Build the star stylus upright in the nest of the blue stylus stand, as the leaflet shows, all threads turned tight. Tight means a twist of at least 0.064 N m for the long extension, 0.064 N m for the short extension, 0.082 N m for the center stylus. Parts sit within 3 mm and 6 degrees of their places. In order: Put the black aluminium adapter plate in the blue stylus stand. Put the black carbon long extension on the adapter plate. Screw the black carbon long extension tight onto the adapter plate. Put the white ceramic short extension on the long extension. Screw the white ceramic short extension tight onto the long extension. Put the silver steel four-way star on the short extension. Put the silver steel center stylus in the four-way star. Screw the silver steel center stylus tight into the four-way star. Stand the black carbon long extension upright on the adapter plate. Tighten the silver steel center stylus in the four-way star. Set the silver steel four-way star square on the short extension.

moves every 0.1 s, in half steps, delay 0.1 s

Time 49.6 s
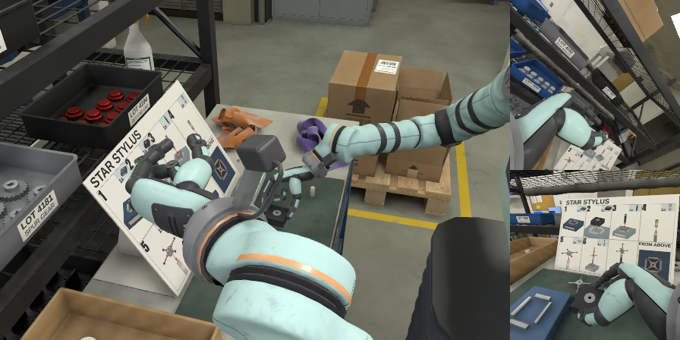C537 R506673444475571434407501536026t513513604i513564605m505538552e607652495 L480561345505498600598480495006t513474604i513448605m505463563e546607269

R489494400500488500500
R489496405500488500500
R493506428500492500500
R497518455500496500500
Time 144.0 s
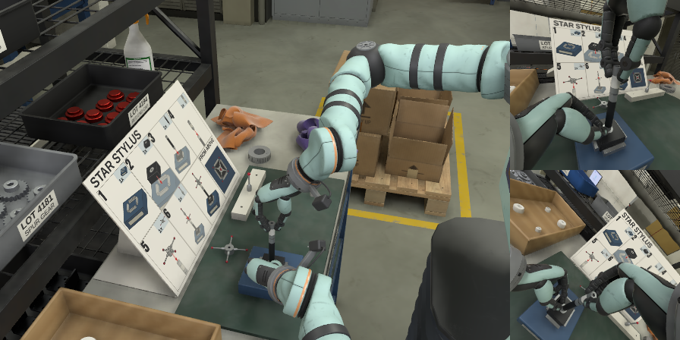C537 R504656421501600499405501532006t512531604i520549605m506549605e554604484 L502679417520567572596500473000t515468605i514454605m505463561e538648308

R504500502500430500500t500498500i500503500m500503500
R502498503500404500500t500495500i500505500m500505500
R502498503500392500500i500503500m500505500
R502498503500390500500t501496500m500503500
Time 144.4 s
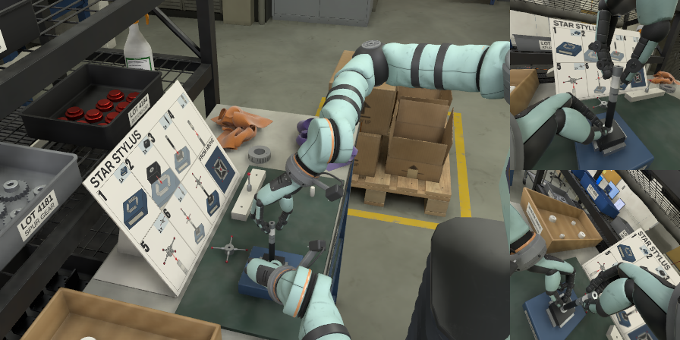C537 R504656421501600501403501475013t512528604i520553605m506554605e562606494 L502679417520567572596500473000t515468605i514454605m505463561e538648308

R499496503497390499500m500500501
R499496503497390499500
R497496502497392499500
R497496499497392499500
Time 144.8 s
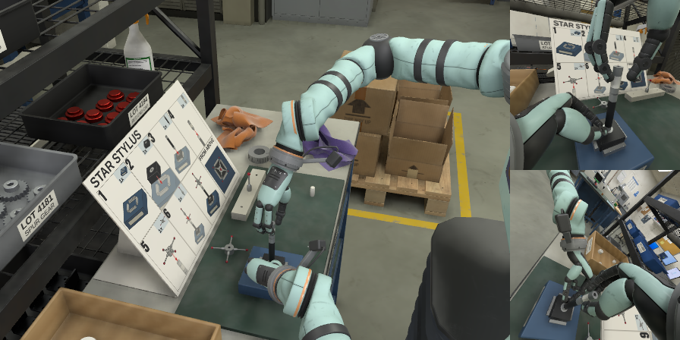C537 R504656422500600502454502411017t513525604i520554605m506555606e562607494 L502679417520567572596500473000t515468605i514454605m505463561e538648308

R501496497497390499500
R501494497499388498500
R501494497499388498500
R501496497499392498500t500502500i500499500m500497499
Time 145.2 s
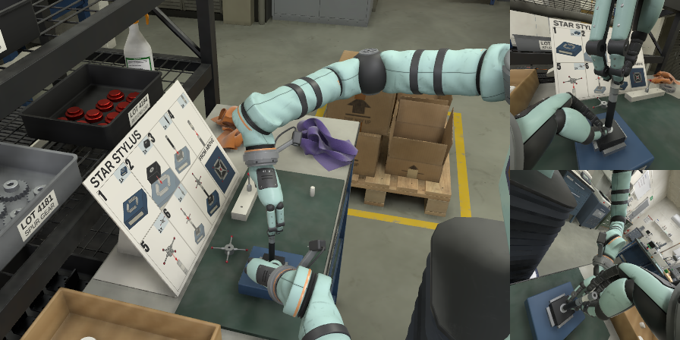C537 R504656422500600500535500406017t513525604i520554605m506555606e552609479 L502679417520567572596500473000t515468605i514454605m505463561e538648308

R501496497502412499500t500505500i500496500m500494499
R502496499502436499500
R503496501502462499500t500505500i500496500m500495500
R503496501503488501500t500504500i500496500m500500501
